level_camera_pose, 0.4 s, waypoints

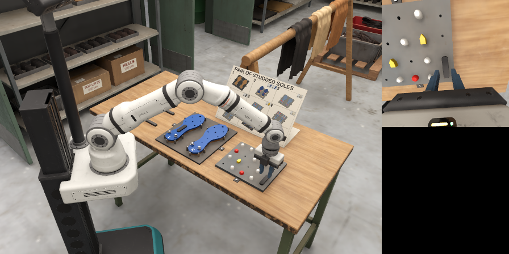R 319 975 992, 0 100 1, 76 0 -65, 29. Base. Camera 1022, 0 59 80, 100 0 0
R580744498500600501576500435029 B500500500

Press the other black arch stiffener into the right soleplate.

R580745498501600500576500436029
